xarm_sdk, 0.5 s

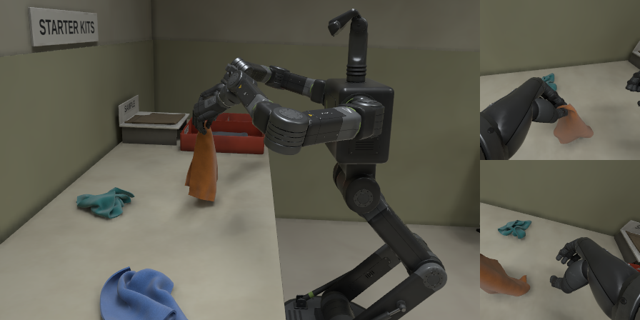R 517 -157 272, 7 36 -93, 97 -23 -1, 36, tips 15 21 124, 21 72 125, 4 72 125, -13 73 122, -27 74 109. L 509 58 287, 8 -56 -82, -99 -13 -1, 0, tips 16 -37 126, 22 -50 126, 4 -53 127, -12 -47 122, -28 -49 109. Base. Camera 375 1477 602, 1 -96 -29, -100 -2 4
right.set_servo_cartesian([516.7, -157.3, 272.1, -179.4, -21.4, 76.7])
right.set_gripper_position(315)
right.move_thumb(15.3, 21.4, 124.2)
right.move_index(21.2, 71.9, 125.1)
right.move_middle(4.1, 72.0, 125.1)
right.move_ring(-12.8, 72.7, 121.8)
right.move_little(-27.3, 74.3, 109.5)
left.set_servo_cartesian([508.6, 58.1, 286.6, -179.5, -34.7, -82.7])
left.set_gripper_position(0)
left.move_thumb(15.7, -37.1, 126.0)
left.move_index(21.8, -50.4, 125.7)
left.move_middle(4.2, -52.5, 127.0)
left.move_ring(-12.5, -46.9, 121.5)
left.move_little(-27.7, -48.7, 109.2)
base.move(0.0, 0.0, 0.0)

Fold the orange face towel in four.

right.set_servo_cartesian([523.3, -172.2, 230.3, -179.5, -35.4, 84.7])
right.set_gripper_position(318)
right.move_thumb(15.6, 21.0, 124.3)
right.move_index(21.1, 71.6, 125.7)
right.move_middle(4.1, 72.0, 125.0)
right.move_ring(-12.4, 72.7, 121.1)
right.move_little(-27.2, 74.5, 109.5)
left.set_servo_cartesian([522.2, 75.6, 342.1, -180.0, -19.9, -87.5])
left.move_thumb(17.3, -65.0, 115.1)
left.move_index(19.5, -35.5, 119.7)
left.move_middle(4.7, -43.6, 122.6)
left.move_ring(-12.5, -46.8, 121.5)
left.move_little(-27.8, -48.6, 109.2)
base.move(0.0, 0.2, 0.0)
